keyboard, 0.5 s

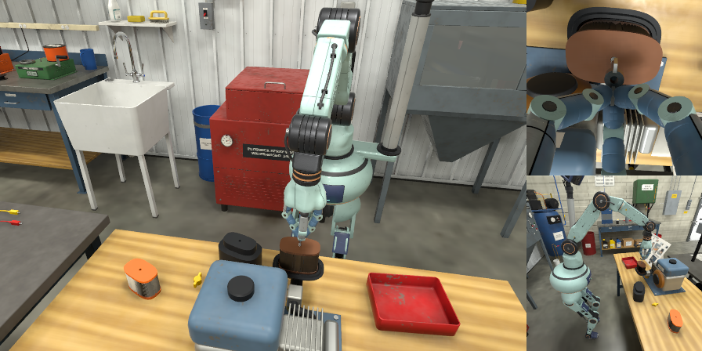R 94 508 592, 0 100 1, 81 0 -58, 0, tips 0 -9 147, 6 3 146, -5 2 146. Base. Camera 740, 0 51 86, 100 -1 0

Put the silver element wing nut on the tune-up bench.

> r17
